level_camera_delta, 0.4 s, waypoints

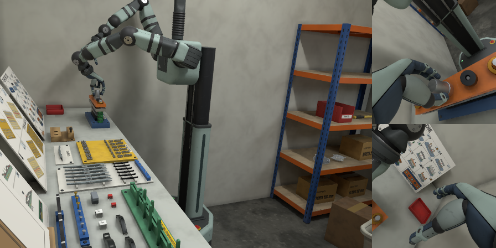R -528 172 1764, 0 100 0, -87 0 -50, 81, tips 13 -11 103, 20 89 104, 5 90 105, -9 34 56. L -440 315 1648, -1 100 0, -73 -1 -69, 30, tips 13 -18 105, 20 -60 106, 6 -61 106, -9 -34 55. Base. Camera 470, 2 26 97, 100 -8 0

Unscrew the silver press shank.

R501500500t500500500i500500500m500500500r500500500 L502500499499511500499t500500500i500499500m500500500r500500501 B500500500
